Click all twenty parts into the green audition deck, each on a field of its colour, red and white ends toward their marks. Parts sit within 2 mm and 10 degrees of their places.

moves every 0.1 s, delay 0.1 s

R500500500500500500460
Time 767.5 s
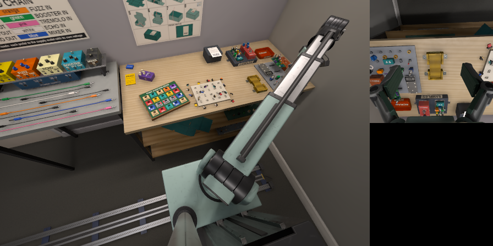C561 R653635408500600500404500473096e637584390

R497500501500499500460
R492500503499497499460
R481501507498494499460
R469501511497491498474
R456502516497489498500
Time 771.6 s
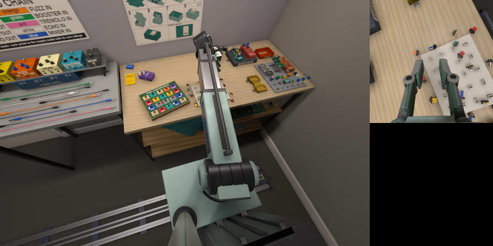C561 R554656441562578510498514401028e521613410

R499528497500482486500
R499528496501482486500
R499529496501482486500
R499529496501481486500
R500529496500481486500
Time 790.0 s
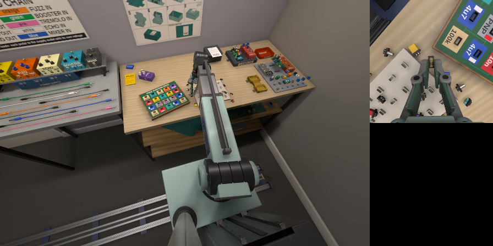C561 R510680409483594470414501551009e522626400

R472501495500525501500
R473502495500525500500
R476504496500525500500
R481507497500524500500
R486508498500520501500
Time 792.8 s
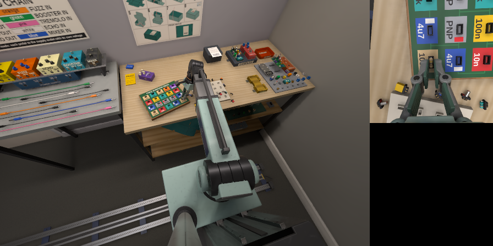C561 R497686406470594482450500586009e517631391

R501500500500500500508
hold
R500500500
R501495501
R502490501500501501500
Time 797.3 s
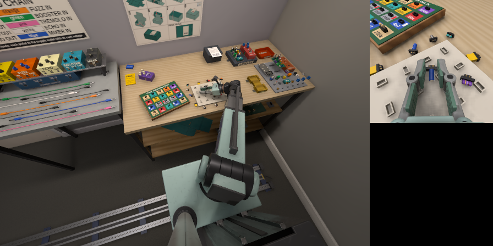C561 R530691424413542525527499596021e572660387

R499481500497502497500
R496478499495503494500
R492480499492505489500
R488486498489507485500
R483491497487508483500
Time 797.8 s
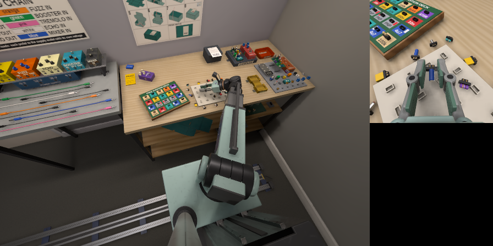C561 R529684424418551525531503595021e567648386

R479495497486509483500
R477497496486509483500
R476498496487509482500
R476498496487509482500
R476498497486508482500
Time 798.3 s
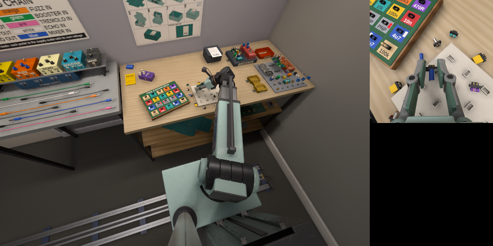C561 R520682423437575521545512589021e550635386

R476498497486508482500
R476499497486508482500
R476499497486509482500
R475499497486509483500
R475499497486509483500
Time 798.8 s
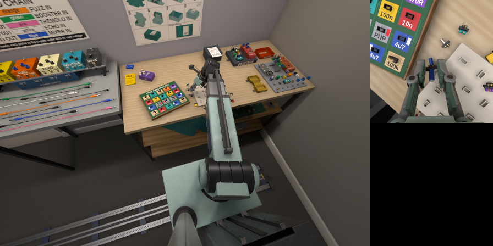C561 R509681421462592510559516579021e530627391

R475499497486508482500
R476500498486508482500
R476500498486508482500
R476500498486509482500
R476499497486509482500
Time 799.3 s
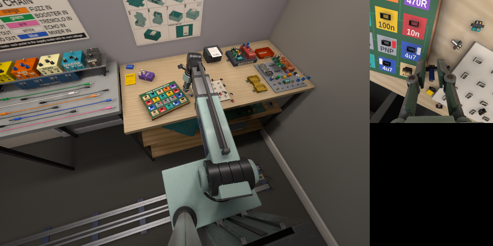C561 R499681420487599494572514568021e509624400

R476500498486509482500
R477502498486508483500
R479505499486508483500
R483508499487508483500
R487509499489507486500
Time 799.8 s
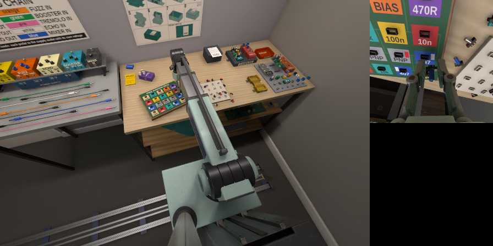C561 R489682419511596474583506556021e489627411

R492508500492505489500
R496504500495503494500
hold
hold
hold
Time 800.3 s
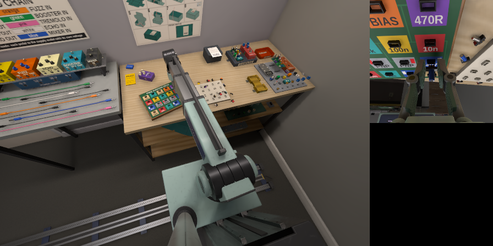C561 R487684419521591464586500550021e483631416

R500503499
R500506499500500499500
R500508499
R500509500
hold
R500504500
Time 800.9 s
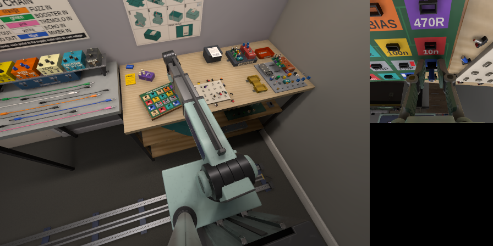C561 R487687419521591464586500550021e483633416

hold
hold
R500501500500500501510
R500501500500500501506
hold
R501498498
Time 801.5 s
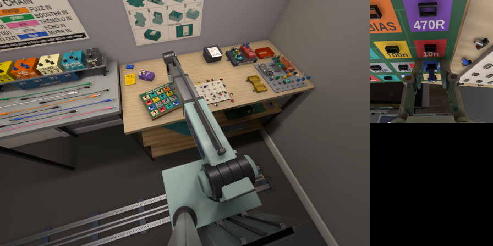C561 R487687419521591464586500550027e483634416

R505493492
R508488485
R508490486
hold
hold
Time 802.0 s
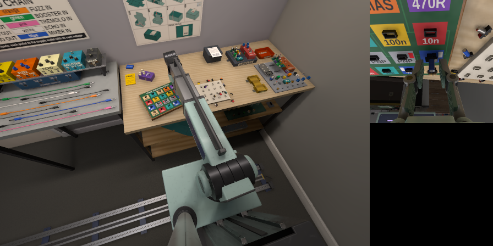C561 R489684415521591464586500550027e485631412

hold
R500500500500500500473
hold
hold
hold
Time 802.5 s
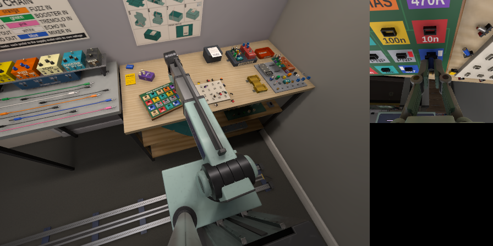C561 R489684415521591464586500550009e485631411

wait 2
R500503500
R500508499
R501513499
R501517499
R501518498
R501518498
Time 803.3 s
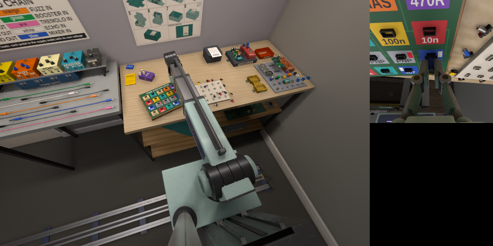C561 R489685416521591465586500550009e485632412

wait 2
R500514499
R500506499
R500502500
R500499500
R500498500
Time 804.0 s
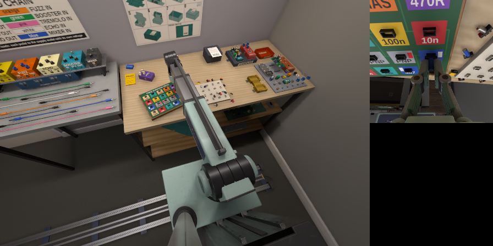C561 R489684415521591464586500550009e485631412

hold
hold
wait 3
R500497500
R500496500
hold
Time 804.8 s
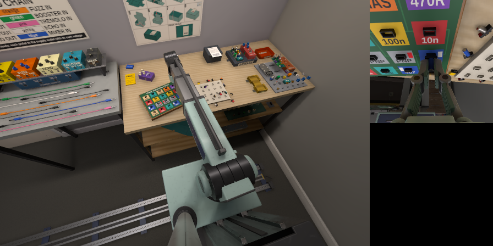C561 R489684415521591464586500550009e485631411

hold
hold
R500499500500500500510
R500500499500500500508
hold
R500501500
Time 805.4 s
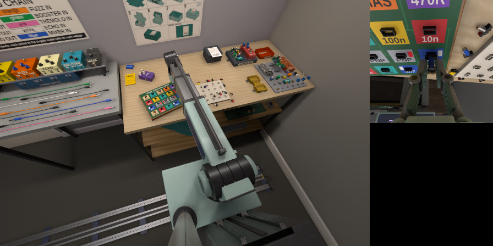C561 R489684415521591464586500551017e485631411

hold
R500500501
R499495501
R499489502
R502480503503501501500
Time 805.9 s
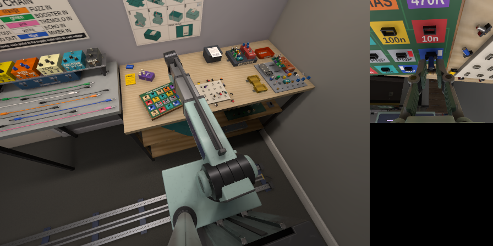C561 R489683415521591464586500551017e485630412

R507475506507502502500
R516476511513504504500
R526482516518506506500
R536489523521506507500
R544495528522506508505
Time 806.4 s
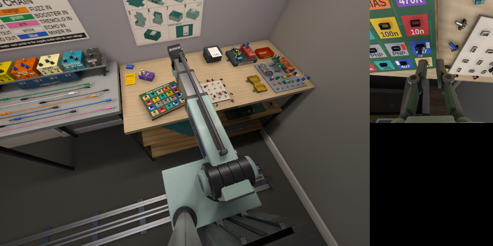C561 R497674420513597481589497545017e496619407

R549498532522506508500
R551500534522506508500
R551500534523507507500
R551500534523507507500
R551500533523507507500
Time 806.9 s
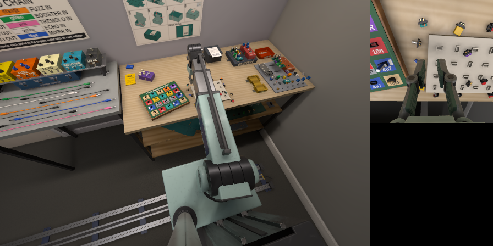C561 R518674434501599512594494535022e519618402

R551501533522506507500
R551505533522506507500
R551509534522506507500
R550516533523507507500
R548522532523507508500
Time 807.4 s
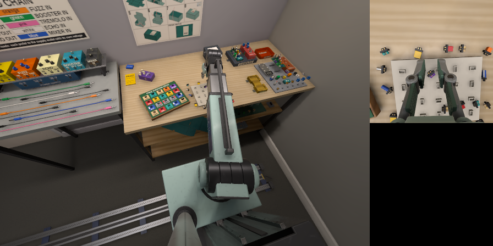C561 R539676449493590543597495524022e541625399

R542527528523507508500
R535529523521506507500
R525525515518505505500
R517518510513504504500
R509510505508503502500
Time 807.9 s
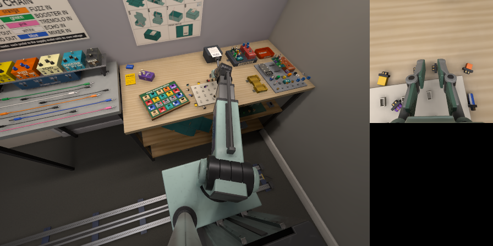C561 R553687458490573567599499515022e555642395

hold
hold
hold
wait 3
R500502500
hold
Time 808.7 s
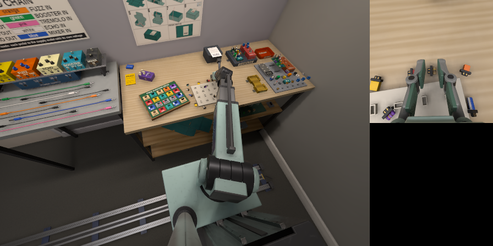C561 R554688458490571570599499514022e555644394

hold
hold
hold
R500507500500500501500
R500514500
R500517501
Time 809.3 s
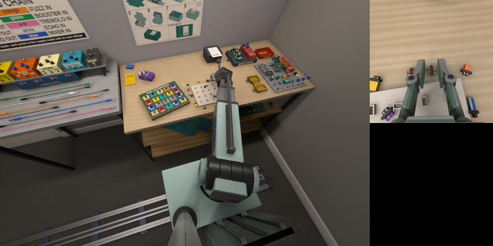C561 R554690458490571570599500514022e556646394

R500515501
R500509500
hold
hold
R500500500500500500478
hold
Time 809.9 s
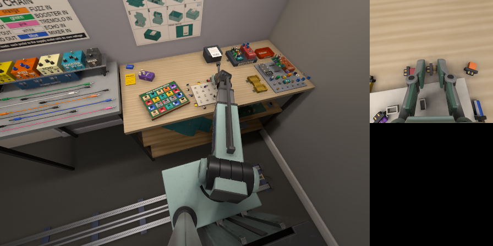C561 R554694458490571570599500514022e556649394

hold
hold
hold
hold
R500496500
R500493501
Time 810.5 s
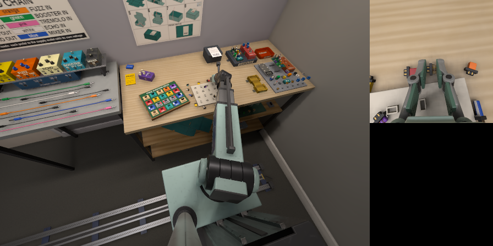C561 R554694458490571570599500514017e556649394

R499491507
R498492513
R498495519
R498498520
R498503515
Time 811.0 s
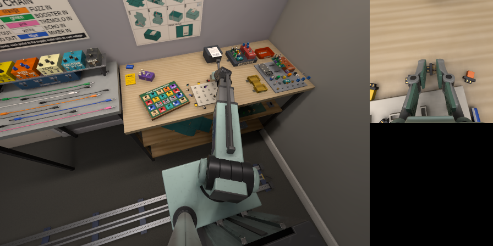C561 R554691464490571570599500514017e555646400

R499507508
R500509502
R500508500
hold
R500503500500500500510
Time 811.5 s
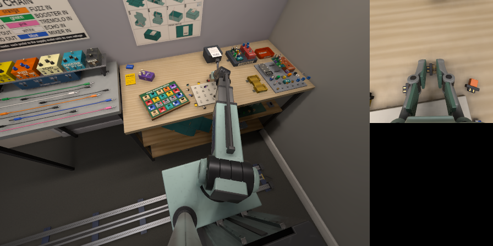C561 R553694466490571570599500514017e555649401

R500501500500500500508
hold
hold
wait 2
R500496500
R500492500500499500500
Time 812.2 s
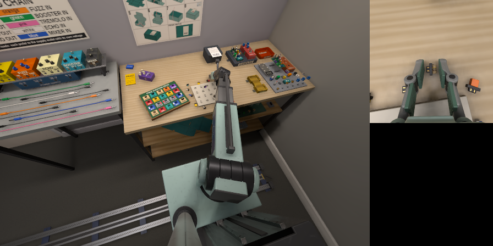C561 R553694466490571570599500514025e555649401

R500489500500496501500
R501490499501491501500
R502493500502485502500
R502495500503480503500
R502497500503477504500
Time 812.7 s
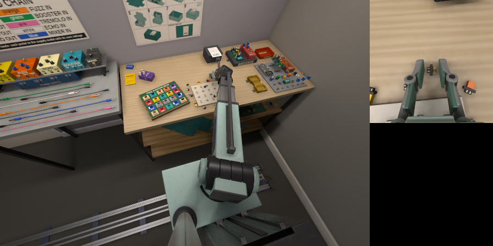C561 R554691466481570569597502525025e561647402

R502497500503476504503
R502498500503476504500
R502498500503476504500
R502498500503476504500
R502498500503476503500
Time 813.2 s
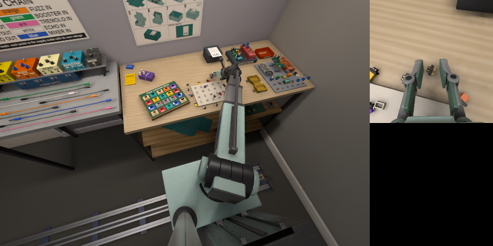C561 R554690465454565560582505557028e575648408

R502498500503475503500
R502499501503475504500
R502499501503476504500
R502499501503476504500
R501499501502476504500
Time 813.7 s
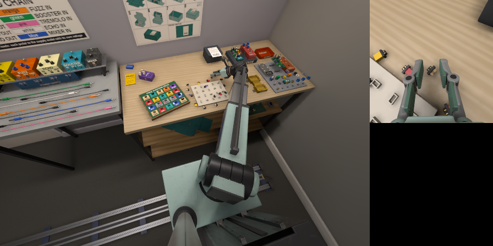C561 R555689466432560543557505582028e586651419

R501499501502475503500
R501499501502476503500
R501499501503476504500
R501500501503476504500
R500500502503475504500
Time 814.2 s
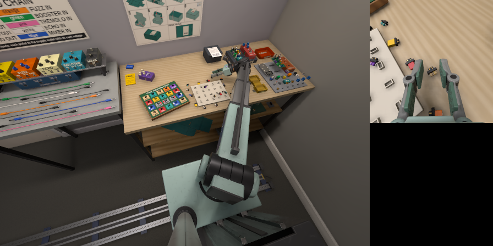C561 R556689466418555518524504597028e594653434

R500500502503476504500
R500500502502477503500
R500500501502481503500
R500500501501485502500
hold
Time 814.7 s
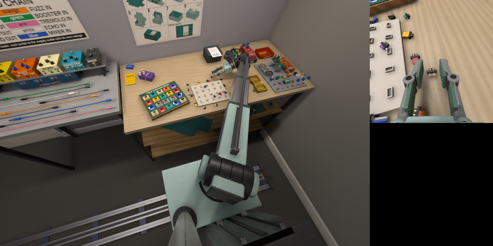C561 R556689467414550492492501600028e596656448

hold
hold
hold
R500508500501499500500
R500515500
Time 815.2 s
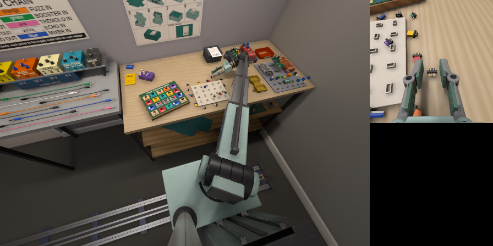C561 R556689467414550488486500599028e596656450

R500518501
R500515501
R500509500
hold
hold
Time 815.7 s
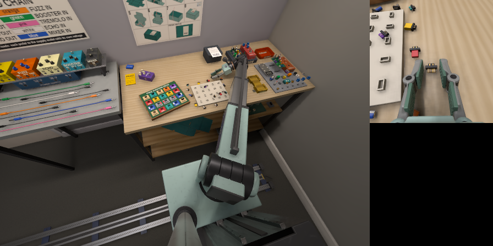C561 R556694467414550488485500599028e596661450

R500500500500500500472
hold
hold
hold
hold
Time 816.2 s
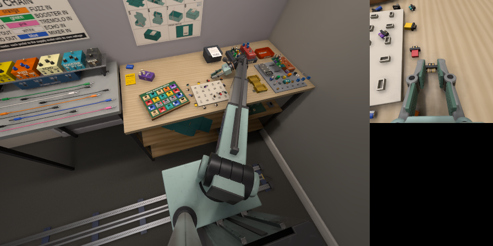C561 R556695467414550488485500599021e596661450

hold
R500495500
R500488500
R497476499503497499500
R493467497506494497500
R484465492510490495500
R475468488514487493500
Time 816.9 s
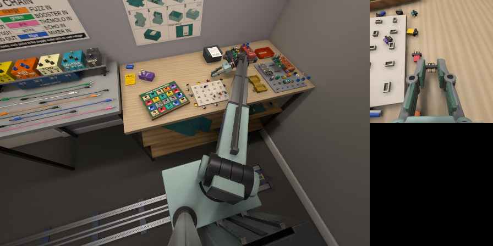C561 R554686466416552486481496598021e593651450

R464477484516485492500
R457485481517484492500
R452492478517484492500
R450496477517484492500
R450498476517485492500
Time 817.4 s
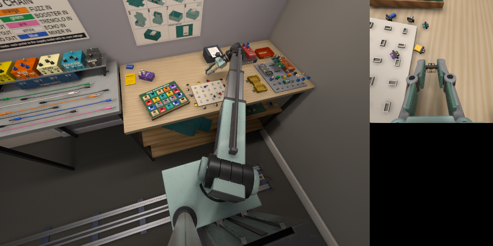C561 R538678459426565483459477588021e572638443

R449499476517485492500
R449499476518485492500
R449499476518484492500
R450499476517484492500
R450499476517484492500
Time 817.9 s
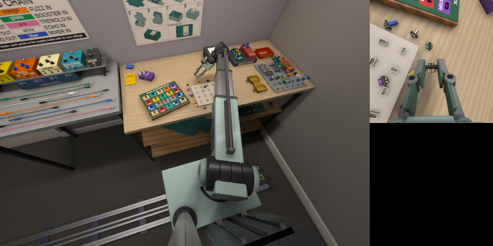C561 R516678449439578485437463568021e546632431

R450499476517484492500
R450499476517484492500
R450499476517485492500
R450499476517485492500
R450499475517485492500
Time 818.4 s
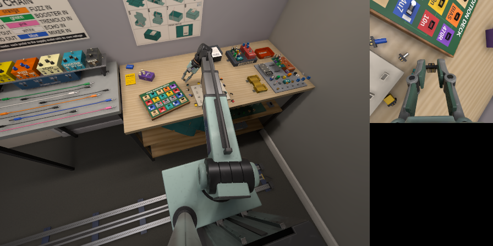C561 R495677439451587493419458541021e522627416

R450499475517484492500
R450499475517484492500
R450499475518484492500
R450499475518484492500
R450499475517484492500
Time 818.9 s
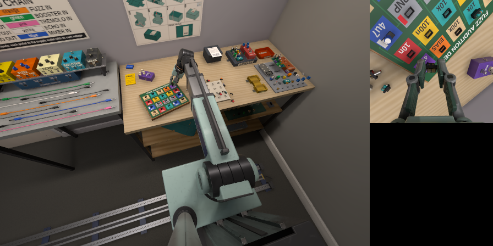C561 R474677428463593506408462510021e499624398

R450500475517485492500
R450500475517485492500
R450500475517484493500
R450500475517484493500
R451503476517484492500
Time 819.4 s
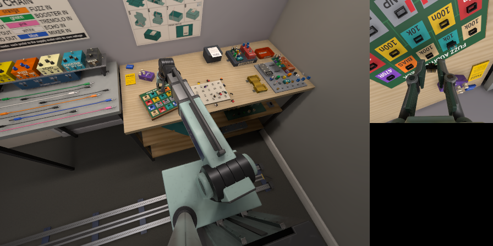C561 R452677417471593522405475480021e478624380

R453506477517484492500
R459512479517484492500
R466516482517485493500
R476515487514488494500
R484511491510491496500
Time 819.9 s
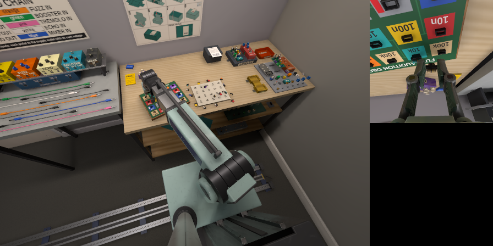C561 R434681409474589539411494455021e463630365

R492506496506494497500
R496503498
hold
hold
hold
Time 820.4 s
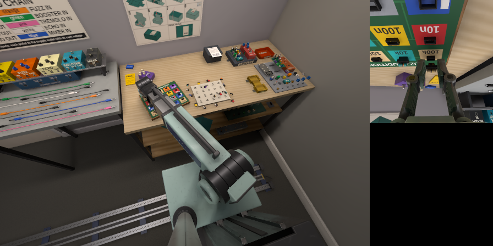C561 R431684407474586543414500449021e461632362

R501504501499501500500
R501508502
R501510502
R500510501500501500500
R500507500
